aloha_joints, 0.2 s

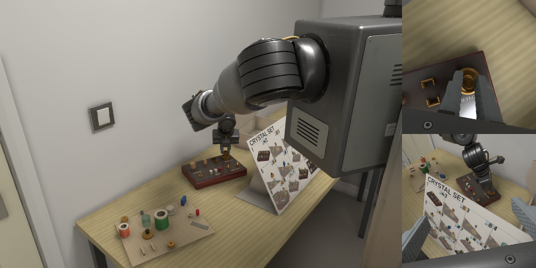R joints 53 52 -38 123 -64 5 -111, 494 -161 401, 25 80 -54, 97 -21 14, 110. L joints 59 10 -71 48 -49 -32 -94, 690 108 78, 38 -13 -91, -32 -95 0, 17. Torso joints 891. Base. Camera -420 532 709, 87 -25 -42, -29 -96 -3
[1.031, 0.166, -1.246, 0.832, -0.853, -0.554, -1.641, 0.16, 0.928, 0.904, -0.657, 2.142, -1.110, 0.081, -1.937, 1.00, 0.891, 0.000, 0.000, 0.000]

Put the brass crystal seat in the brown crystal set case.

[1.025, 0.158, -1.255, 0.808, -0.831, -0.542, -1.656, 0.13, 0.928, 0.904, -0.656, 2.143, -1.110, 0.081, -1.937, 1.00, 0.891, 0.000, 0.000, 0.000]
